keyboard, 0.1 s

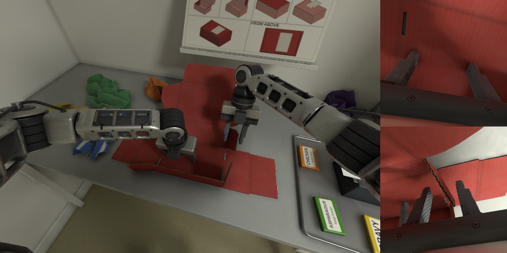R 146 453 345, -8 94 -34, 97 0 -25, 40. L -34 501 306, 4 98 17, 97 0 -24, 80. Base. Head 9 49. Camera 1358, 0 75 66, 100 0 0

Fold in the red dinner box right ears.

R> a5 f2 s1 x36
